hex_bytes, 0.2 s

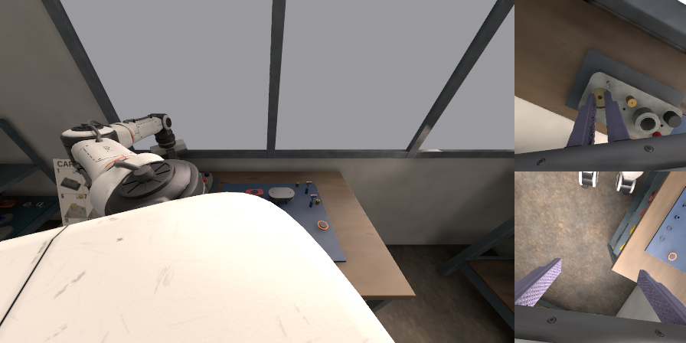R 347 164 46, 0 100 0, -34 0 94, 128. L -361 508 616, 0 100 0, 83 0 55, 14. Base. Head 70 38. Camera 587, 0 61 79, 100 0 0

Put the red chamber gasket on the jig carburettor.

8008008008008008000007F3815787800800800E32800800800800800
